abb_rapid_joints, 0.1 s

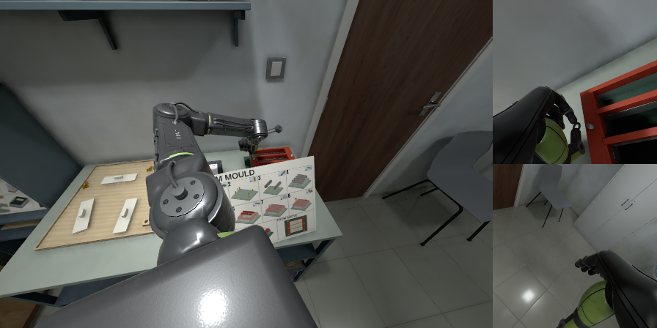R joints 127 93 -83 125 -85 96 -147, 331 -378 1210, 0 0 -100, 100 1 0, 96, tips 15 -12 123, 21 106 124, 4 106 125, -13 107 122, -28 104 102. L joints 100 95 -119 97 51 -75 102, 330 634 910, 0 -6 -100, -3 -100 6, 2, tips 17 -34 106, 18 -58 110, 6 -44 64, -10 -42 57, -22 -41 52. Torso joints 461. Base. Head 66 43. Camera 55 76 1435, 30 67 -68, 91 -41 0
T_ROB_R: MoveAbsJ [127.5,92.6,-82.5,125.4,-85.2,96.1,-147.2], vmax, fine, tool0;
T_ROB_R: g_MoveTo 96.0;
T_ROB_R: Set_thumb [15.0,-12.1,123.1];
T_ROB_R: Set_index [21.1,105.7,124.2];
T_ROB_R: Set_middle [4.0,106.3,125.3];
T_ROB_R: Set_ring [-12.5,106.7,121.6];
T_ROB_R: Set_little [-28.1,104.4,102.2];
T_ROB_L: MoveAbsJ [100.0,94.6,-119.2,97.1,51.5,-75.0,102.1], vmax, fine, tool0;
T_ROB_L: g_MoveTo 2.1;
T_ROB_L: Set_thumb [17.1,-33.9,106.1];
T_ROB_L: Set_index [18.1,-57.6,109.8];
T_ROB_L: Set_middle [6.5,-44.4,64.4];
T_ROB_L: Set_ring [-10.4,-42.3,57.0];
T_ROB_L: Set_little [-21.6,-40.9,52.1];
Set_torso [460.8];
Set_base [0.0,0.0,0.0];
Set_head [65.9,43.1];

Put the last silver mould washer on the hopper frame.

T_ROB_R: Set_thumb [14.9,-12.0,123.1];
T_ROB_L: MoveAbsJ [99.0,92.1,-120.0,95.9,50.9,-74.7,104.2], vmax, fine, tool0;
T_ROB_L: g_MoveTo 0.0;
T_ROB_L: Set_thumb [16.7,-37.7,104.1];
T_ROB_L: Set_index [19.3,-50.3,105.6];
T_ROB_L: Set_middle [6.5,-44.5,64.4];
T_ROB_L: Set_ring [-10.6,-42.5,56.7];
T_ROB_L: Set_little [-20.8,-40.0,52.7];
